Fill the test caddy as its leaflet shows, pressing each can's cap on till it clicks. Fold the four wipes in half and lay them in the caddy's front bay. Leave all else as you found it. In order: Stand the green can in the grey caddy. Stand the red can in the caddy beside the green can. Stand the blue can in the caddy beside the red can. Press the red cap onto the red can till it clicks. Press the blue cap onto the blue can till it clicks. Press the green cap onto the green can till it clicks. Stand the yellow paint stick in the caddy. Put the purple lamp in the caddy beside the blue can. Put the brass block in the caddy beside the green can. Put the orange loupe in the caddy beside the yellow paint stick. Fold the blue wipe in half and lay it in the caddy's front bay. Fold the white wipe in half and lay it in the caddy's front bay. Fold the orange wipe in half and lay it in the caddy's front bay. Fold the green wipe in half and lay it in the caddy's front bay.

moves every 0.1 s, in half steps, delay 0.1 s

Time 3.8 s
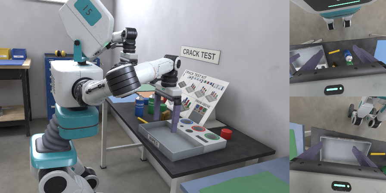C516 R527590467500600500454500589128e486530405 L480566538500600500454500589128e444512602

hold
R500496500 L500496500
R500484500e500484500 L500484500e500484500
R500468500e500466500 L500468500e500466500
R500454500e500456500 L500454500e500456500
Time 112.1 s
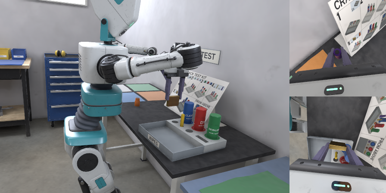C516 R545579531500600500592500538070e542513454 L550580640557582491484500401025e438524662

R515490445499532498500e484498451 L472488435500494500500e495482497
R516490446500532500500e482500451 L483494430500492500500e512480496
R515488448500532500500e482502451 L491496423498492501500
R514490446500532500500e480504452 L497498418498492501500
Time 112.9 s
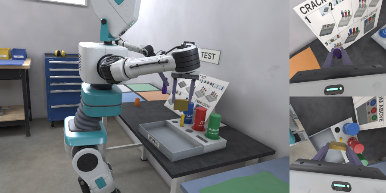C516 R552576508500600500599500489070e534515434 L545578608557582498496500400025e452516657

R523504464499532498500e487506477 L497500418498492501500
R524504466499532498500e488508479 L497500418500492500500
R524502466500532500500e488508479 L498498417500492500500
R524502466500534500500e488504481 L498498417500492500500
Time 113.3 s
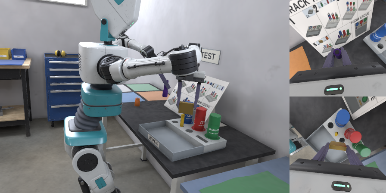C516 R558578500500600500593500464070e532517429 L545578590557582502503500400025e467510649

R524504466500534500500 L498500420500492500500
R525504467500532500500 L498498420499492498500
R524502466500532500500 L497500418499492498500
R524502466499532498500 L497500418500492500500
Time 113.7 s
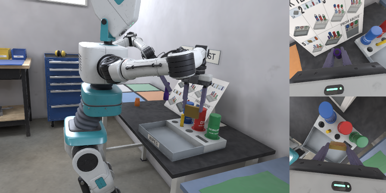C516 R563579493500600500581500442070e529519426 L545578571557582505509500400025e482507635

R524504466499532498500 L498500420500492500500
R524504466500532500500 L500500419500494500500
R524502466500532500500 L504504421500494500500e543494418
R522504467499532498500 L509506421497494500500e535496419
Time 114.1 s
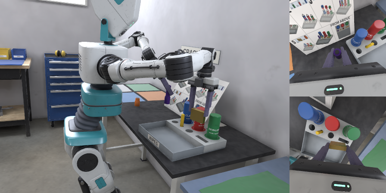C516 R569581485500600500564500423070e527521423 L545578553556582509515501401025e493505616

R521516471499528498500 L516510424
R517530479500522500500 L523514426
R513544490500512500500 L529518427
R509552498 L530520431
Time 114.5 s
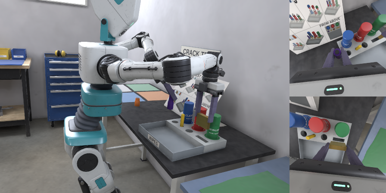C516 R573587480500600500548500412070e527523421 L549581537556582510518500402025e500508600

R504544502 L525528447
R501528502 L517534466
R500512503 L509532485
L503526498
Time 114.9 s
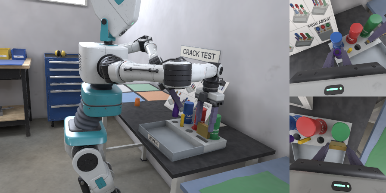C516 R574596480500600499548500412070e527526421 L554588526556582510517500402025e503513591

L501514502500500500500
L498504501
L498500501
hold
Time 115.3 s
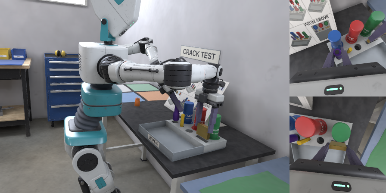C516 R574596480500600499548500412070e527526421 L554591526556582510517500402025e503514591

hold
L498502501
L497506500
L497510500
L497510500
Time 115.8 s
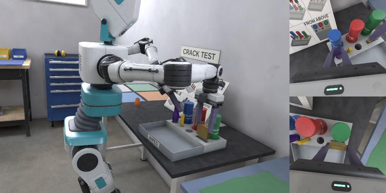C516 R574596480500600499548500412070e527526421 L554592526556582510517500402025e503515591

L500510500
L500510500
L498510501
L498510501
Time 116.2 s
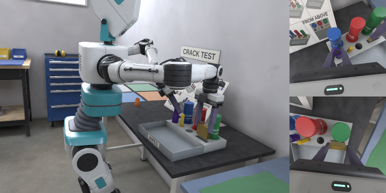C516 R574596480500600499548500412070e527526421 L554595526556582510517500402025e503516590

L500510500
L500510500
L499510498
L499510498
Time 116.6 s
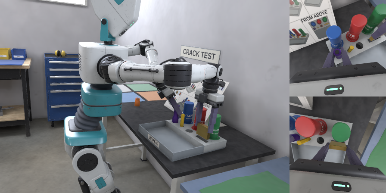C516 R574596480500600499548500412070e527526421 L554597526556582510517500402025e504517590

L498510501
L498510501
L498510501
L500510500
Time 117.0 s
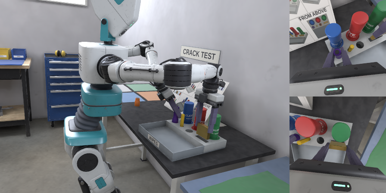C516 R574596480500600499548500412070e527526421 L554600526556582510517500402025e504519590

L500510500
L500510500
L500510500
L498510501
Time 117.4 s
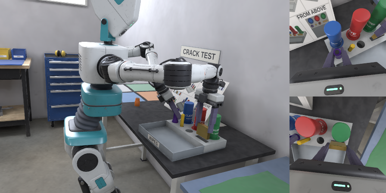C516 R574596480500600499548500412070e527526421 L554602526556582510517500402025e504520589

L497508500
L500500500
hold
hold
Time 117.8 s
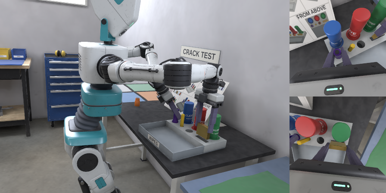C516 R574596480500600499548500412070e527526421 L554602526556582510517500402025e504520589

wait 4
R498498501 L497500500
R497502500
R497506500
R498508501
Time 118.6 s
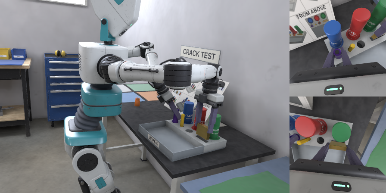C516 R574597480500600499548499412070e527526421 L554602526556582510517500402025e504520589

R498508501
R498508501
R500506500
R500506500
